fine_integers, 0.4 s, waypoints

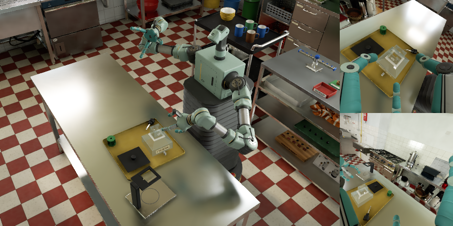R 417 -228 511, 83 55 -7, 53 -82 -21, 142, tips 0 -109 127, 96 55 129, -95 55 129. L 494 177 227, 34 -71 -62, -42 -71 57, 94, tips 0 56 146, 48 -27 147, -48 -27 147. Base. Camera 1201 1250 1453, -41 -63 -66, -84 55 0
41708,-22842,51059,-19440,-3653,-16952,14210,0,-10862,12720,9550,5538,12870,-9549,5537,12871,49376,17696,22694,22966,-3466,6339,9448,0,5595,14649,4770,-2714,14699,-4770,-2714,14699,0,0,0

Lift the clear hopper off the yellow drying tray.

41713,-22879,51055,-19421,-3658,-16960,14210,0,-10854,12727,9587,5463,12904,-9586,5463,12904,53234,13645,18484,25068,-721,348,9708,0,5639,14636,4931,-2793,14684,-4931,-2791,14685,0,-3,-2
